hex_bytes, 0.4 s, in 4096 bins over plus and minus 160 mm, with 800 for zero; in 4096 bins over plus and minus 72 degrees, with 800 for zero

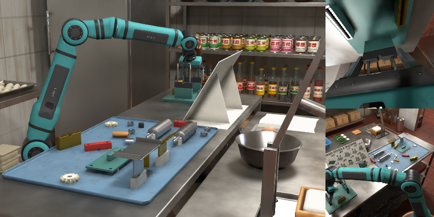R 156 401 2241, 14 91 40, -94 0 34, 96. Base. Camera 495, 0 25 97, 100 0 0

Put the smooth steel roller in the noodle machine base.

6F580159A8008008001FE800800800
